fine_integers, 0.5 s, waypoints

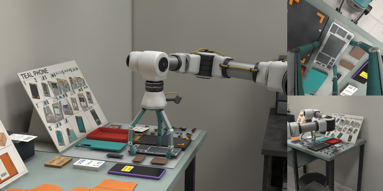R 551 -13 14, 1 0 -100, 0 100 0, 118, tips 0 -66 200, 57 32 200, -57 33 200. Base. Camera 153 1343 476, 30 -93 -19, -95 -30 0
55081,-1317,1398,-48,31358,-53,11811,0,-6556,19982,5652,3240,19952,-5685,3283,19956,0,0,0

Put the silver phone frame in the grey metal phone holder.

55081,-1315,1395,-56,31415,58,10146,0,-6095,19976,5005,2818,19945,-4681,2682,19950,3,-37,3
